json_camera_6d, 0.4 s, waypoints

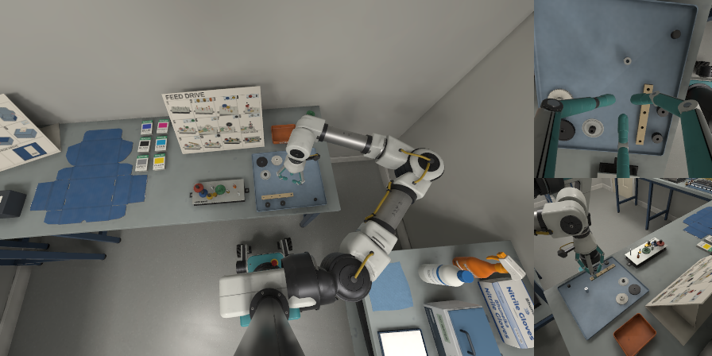R 104 -2 953, 0 36 93, -32 88 -34, 25, tips 0 -19 199, 16 10 200, -16 10 199. Base. Camera 1789, 0 -36 -93
{"arm": {"position": [0.104, -0.002, 0.953], "rotation": [0.948, 0.299, -0.111, -0.319, 0.885, -0.339], "gripper": 0.025, "thumb": [0.000, -0.019, 0.199], "index": [0.016, 0.010, 0.200], "middle": [-0.016, 0.010, 0.199]}, "base": [0.000, 0.000, 0.000]}

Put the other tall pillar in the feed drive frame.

{"arm": {"position": [0.163, 0.011, 0.997], "rotation": [0.950, 0.291, -0.113, -0.312, 0.886, -0.344], "gripper": 0.024, "thumb": [0.000, -0.019, 0.199], "index": [0.016, 0.010, 0.200], "middle": [-0.016, 0.009, 0.199]}, "base": [0.000, -0.001, 0.000]}
